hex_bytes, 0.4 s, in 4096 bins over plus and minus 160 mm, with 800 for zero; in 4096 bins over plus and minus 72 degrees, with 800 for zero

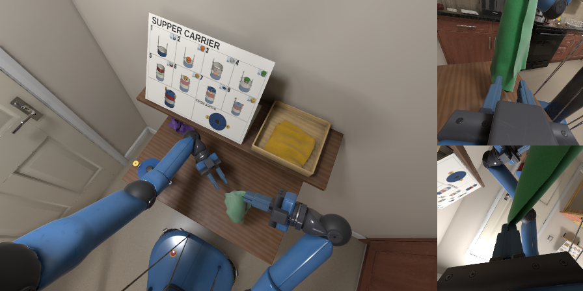R 98 618 107, -88 27 40, -15 64 -75, 2. L 24 865 203, 55 25 -79, -82 0 -57, 32. Base. Camera 1037, 2 92 40, 100 -2 0

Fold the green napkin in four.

800800800800800800F7B7FA83C8667BF800811AA0800800800
